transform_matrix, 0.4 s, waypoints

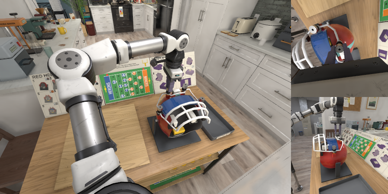R 626 -346 322, 0 0 -100, 97 -25 0, 23. Base. Head -25 43. Camera 245 -36 703, 66 -31 -68, -43 -90 0
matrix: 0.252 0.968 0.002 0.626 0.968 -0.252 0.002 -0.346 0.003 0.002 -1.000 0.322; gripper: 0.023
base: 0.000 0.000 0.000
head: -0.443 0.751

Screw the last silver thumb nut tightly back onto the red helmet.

matrix: 0.712 0.702 0.003 0.625 0.702 -0.712 0.001 -0.346 0.003 0.001 -1.000 0.323; gripper: 0.000
head: -0.446 0.750
